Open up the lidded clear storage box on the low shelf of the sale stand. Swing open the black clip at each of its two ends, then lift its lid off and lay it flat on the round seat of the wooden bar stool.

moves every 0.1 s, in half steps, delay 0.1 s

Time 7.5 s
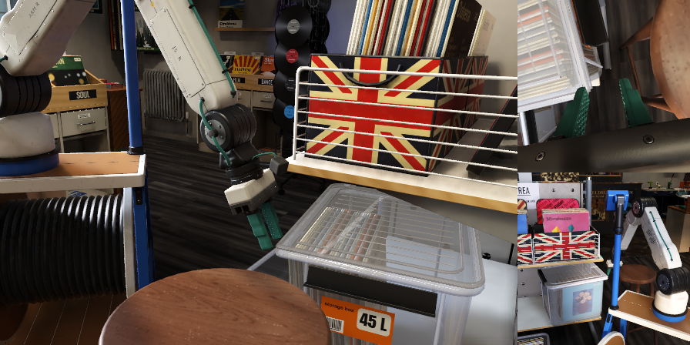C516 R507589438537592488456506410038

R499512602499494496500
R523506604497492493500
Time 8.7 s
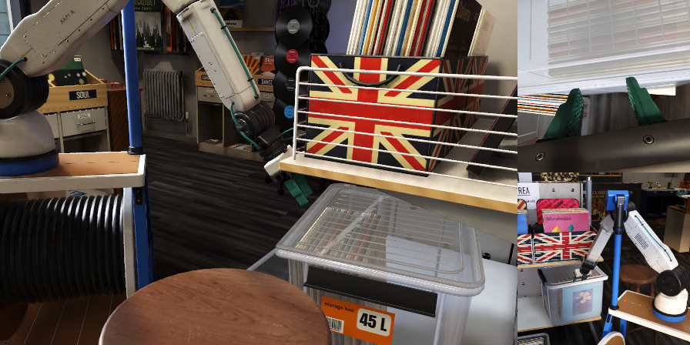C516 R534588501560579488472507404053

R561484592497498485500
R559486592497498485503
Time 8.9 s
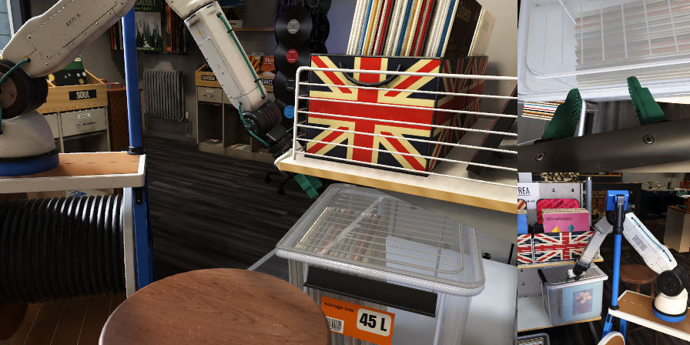C516 R541586511565575487473506404056

R561484590498500483500
R562484588498500483504
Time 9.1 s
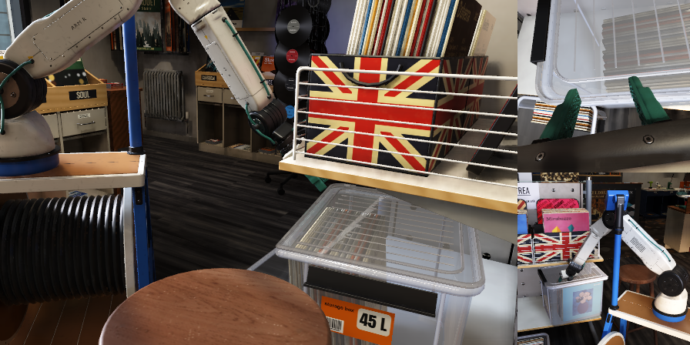C516 R548585521569571487474507404059

R561484584499502485500
R557482575501504486500
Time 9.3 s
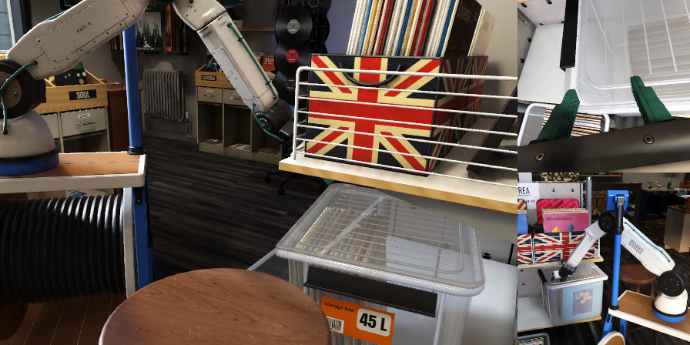C516 R555583531573567486474507404063

R543486555501502488500
R527490535500500492500
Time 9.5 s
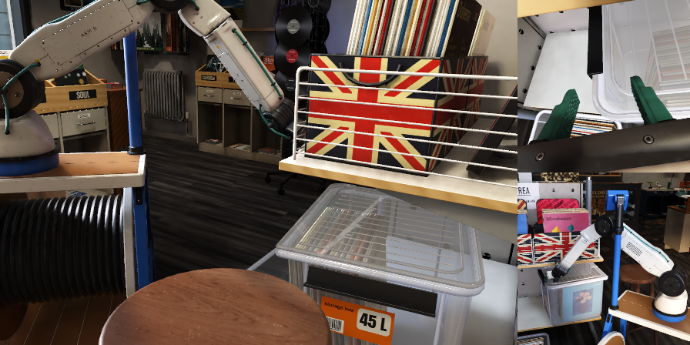C516 R561581539576563485473509404063

R514494518
R505498505500500498500
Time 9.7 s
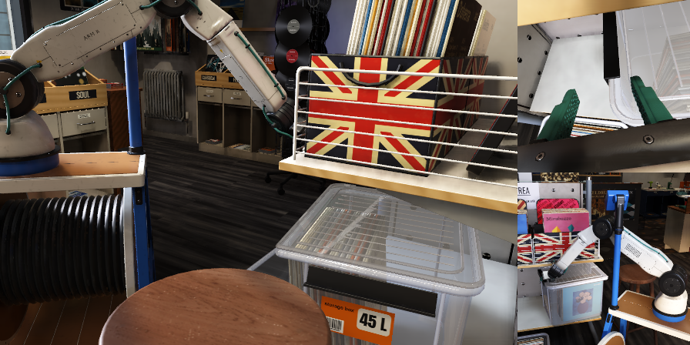C516 R564580543578561484473510404063

hold
hold
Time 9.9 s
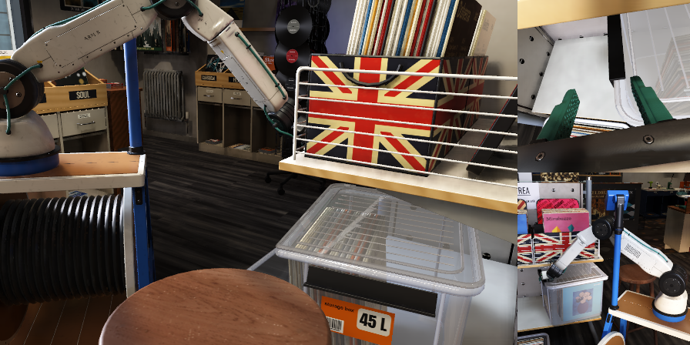C516 R565580544578560484473510404063

R518518494496504499500
R538534488493508496500
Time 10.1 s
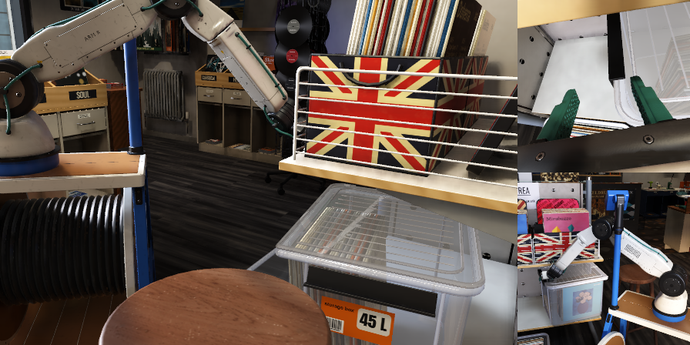C516 R565580544578560484473510404063

R549538484493508496500
R551526483492506498500
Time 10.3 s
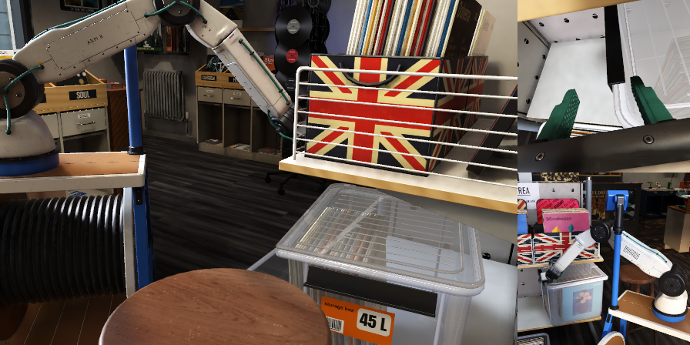C516 R569584543578559480470508405063

R540518489496504499500
R523510497
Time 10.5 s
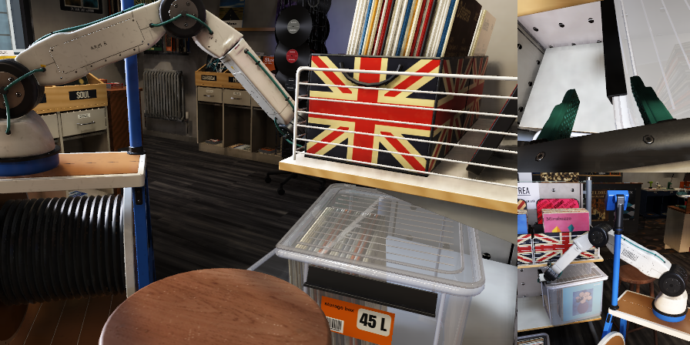C516 R575587541578558477468505405063

R513504505
R509500512
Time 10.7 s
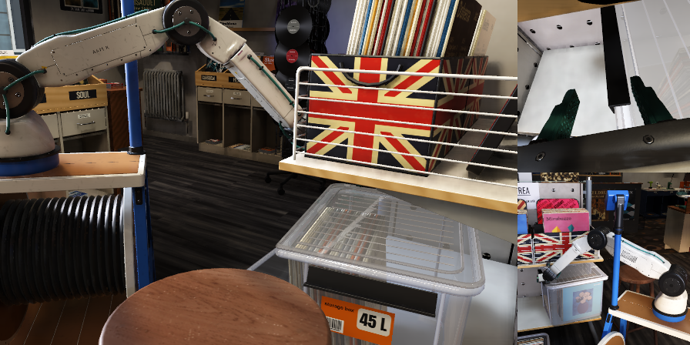C516 R578589540578558476467505406063

R508498520
R512498529502496500500
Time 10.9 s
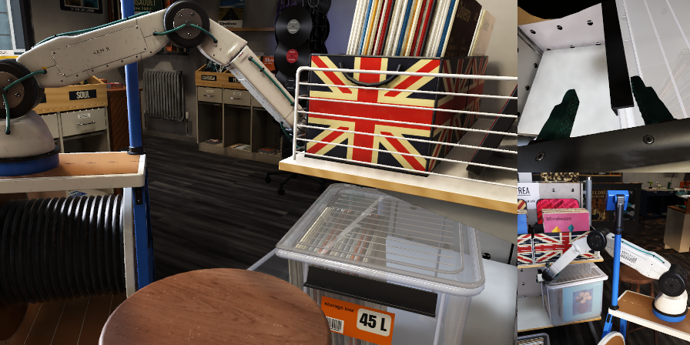C516 R579589541578558475467505406064

R515500540505494505500
R517508541508496508500
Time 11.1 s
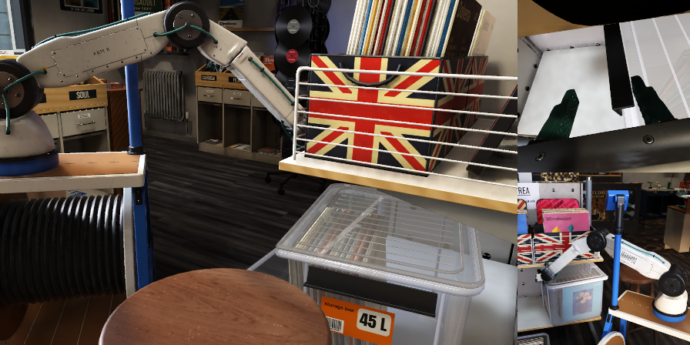C516 R579588543578558475467505406063

R515506532508498510500
R512510527508496512500
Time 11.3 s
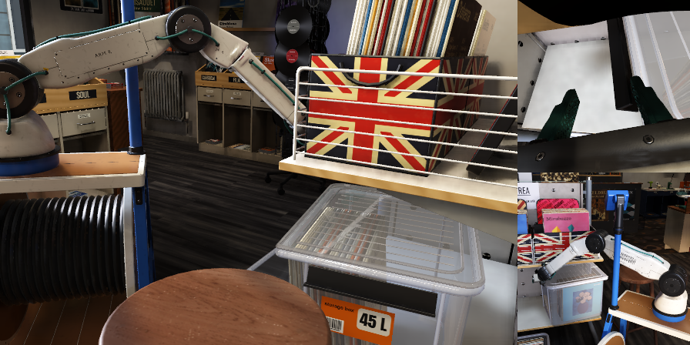C516 R581589548576561478468506405063

R511514523508498512500
R511522517505502515500
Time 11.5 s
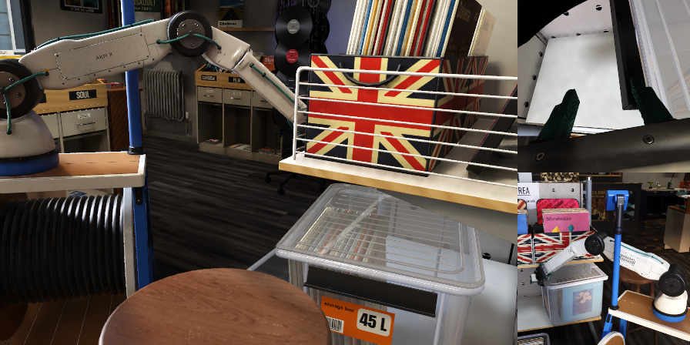C516 R583590551573565481469507405063

R509526512503504515500
R506528508503504515500
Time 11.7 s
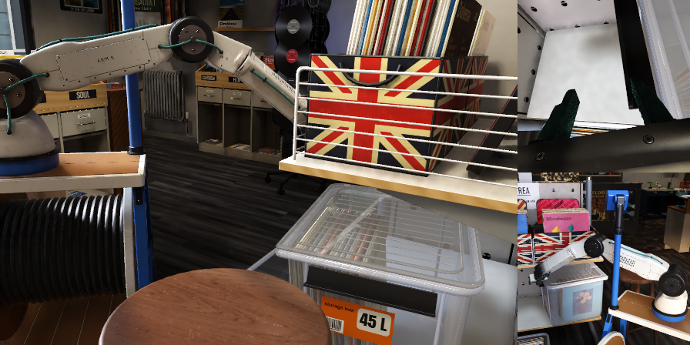C516 R584592553569570481467507406063

R504534501501504515500
R501538494499506514500
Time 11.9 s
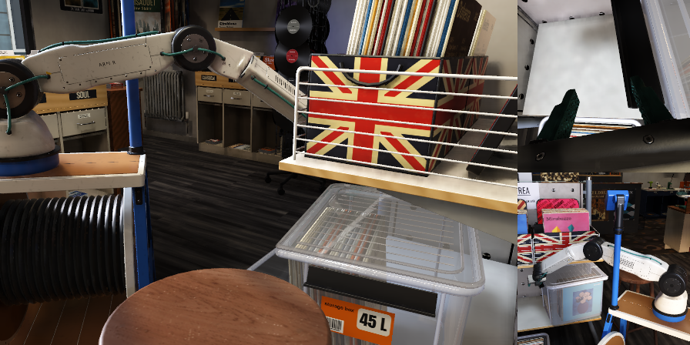C516 R585596554565574481465506406063

R498534489497506514500
R496526489498506510500
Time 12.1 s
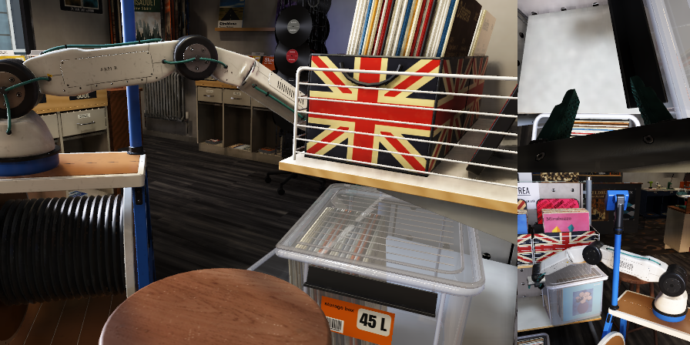C516 R585600553560577479463503407063

R498516491499504506500
R498506498500500502500
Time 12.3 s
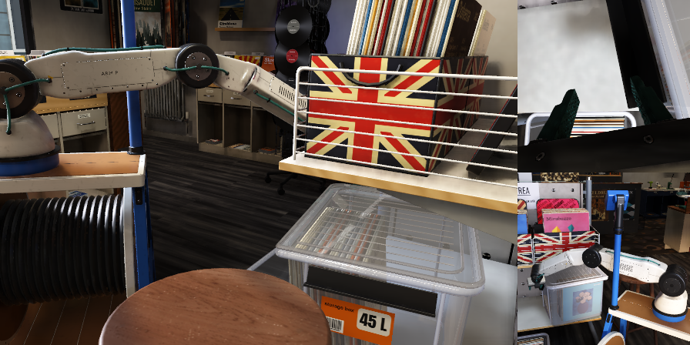C516 R584603552556579476461501408063

hold
hold
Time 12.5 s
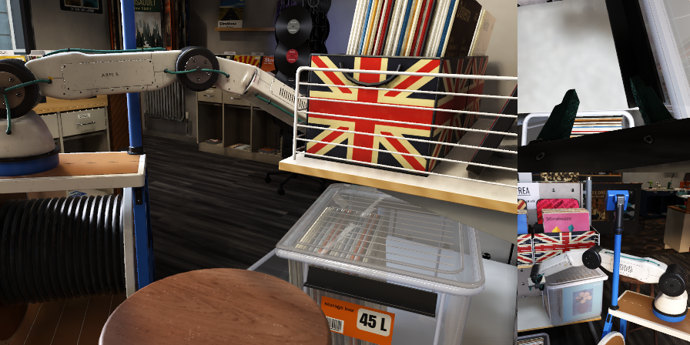C516 R584603552555580476460500408063

R495478503502496490500
R488454506504490481500
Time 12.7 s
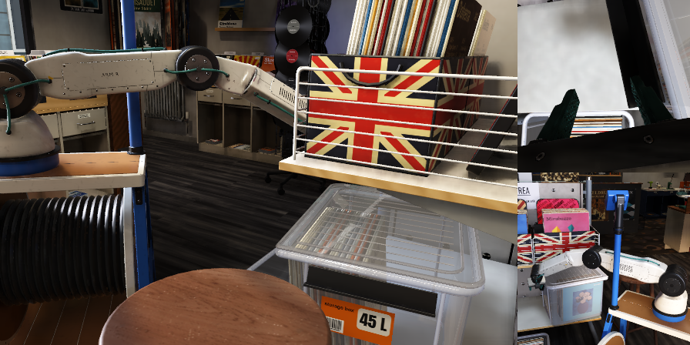C516 R584603552555580476461500408063

R480436508508486475500
R470436503510486474500
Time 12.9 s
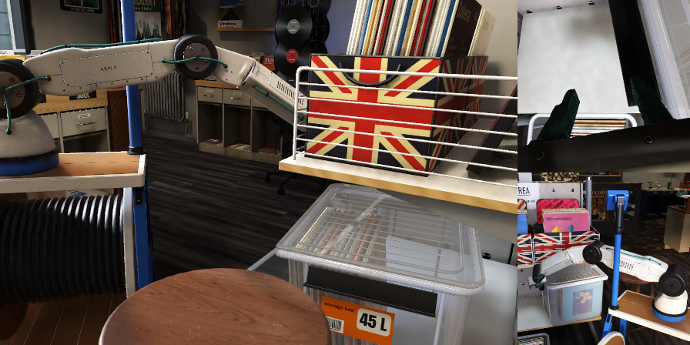C516 R583598552562576479464504407063

R450438495513496478500
R430450482517512488503
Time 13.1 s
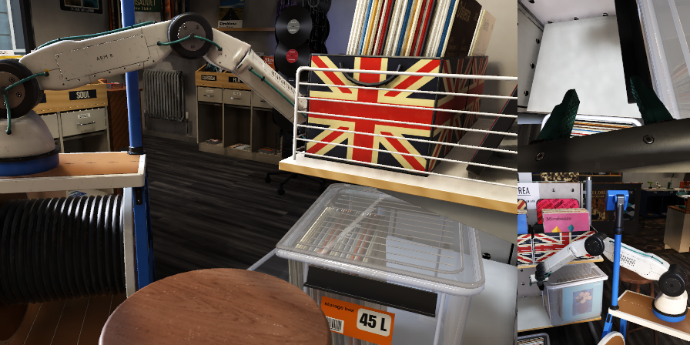C516 R580591553570569485470511405063

R422464464523528491500
R422480447527540492506
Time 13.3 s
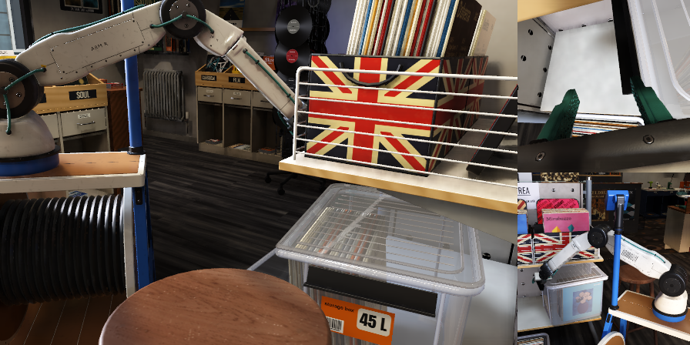C516 R572585551574567487467518407063

R426488436529544490500
R434494431529544488504
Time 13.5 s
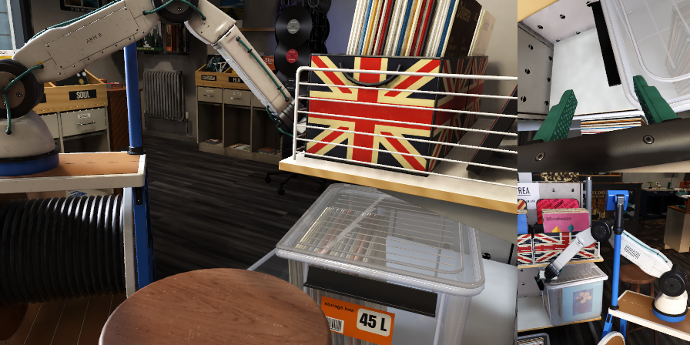C516 R563583546574566484455529415069

R440504429530542486500
R447512428530542486505
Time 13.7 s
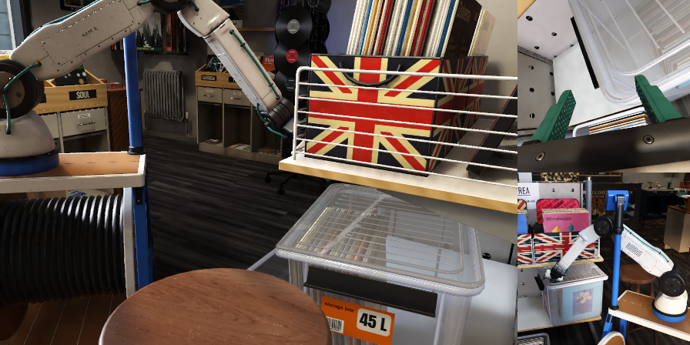C516 R556582538574565479444540428073

R451518425530540484500
R455522426533540483506
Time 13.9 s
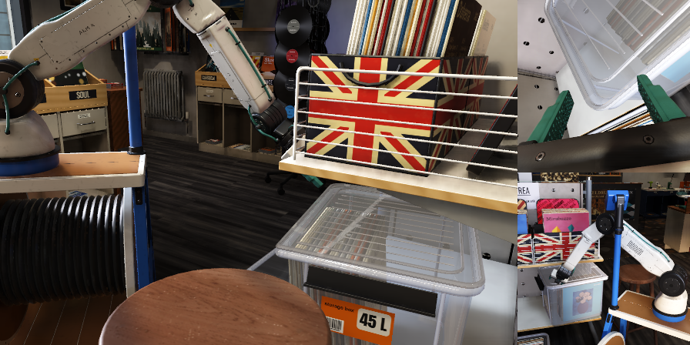C516 R550583530573563475436551442078

R457524427533538481500
R459522427533536481507
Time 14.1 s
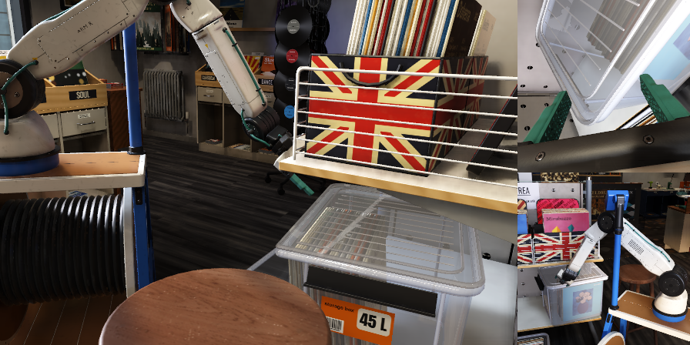C516 R544586522574562472433562459084

R461522429535536481500
R462522432537534482506
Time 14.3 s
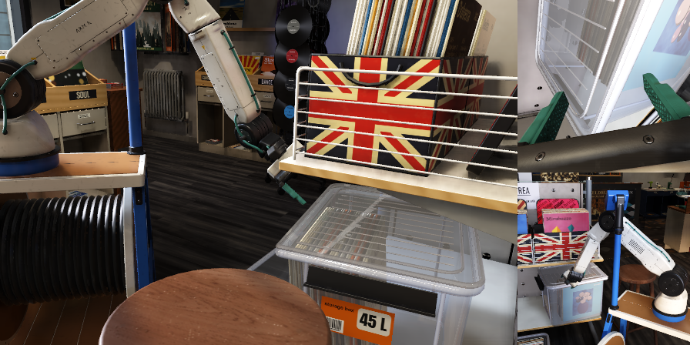C516 R540589514574560470433571477091

R466522435535530481500
R470520442531528482503
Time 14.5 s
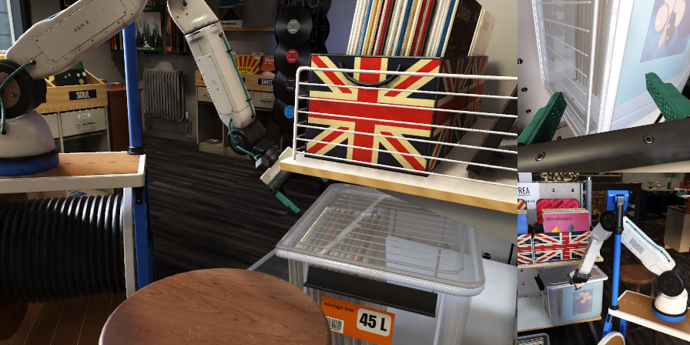C516 R536591506574559469437578496097

R477514458524522487500
R484508472516514491500
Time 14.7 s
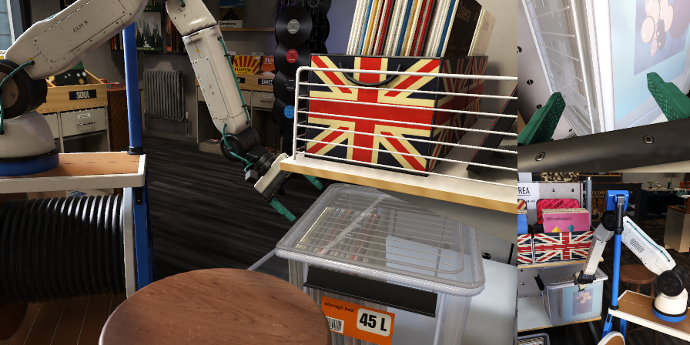C516 R532593499575558468443581513100

R493504486509506496500
R497502497
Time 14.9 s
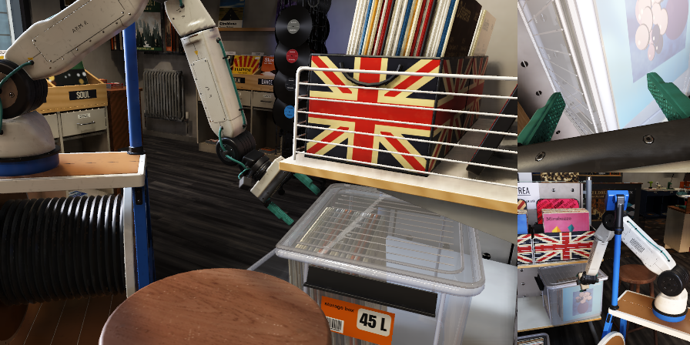C516 R530594496575557467447582521100

hold
R500500500
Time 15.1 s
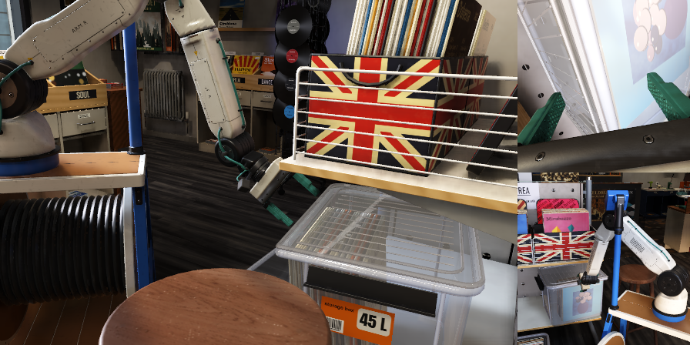C516 R530595496575557468447582523100

R502502498
R518514492
